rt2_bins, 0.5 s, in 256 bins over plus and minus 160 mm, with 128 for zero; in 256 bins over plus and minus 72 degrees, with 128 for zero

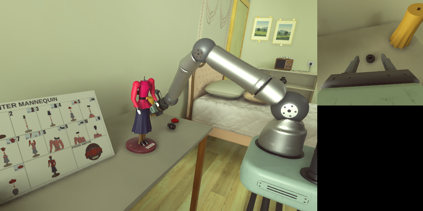R 751 -166 56, 77 -13 -63, -16 -99 0, 66. Base. Camera 82 854 487, 48 -83 -29, -85 -52 7

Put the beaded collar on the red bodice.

0 141 127 105 128 128 138 139 128 128 128
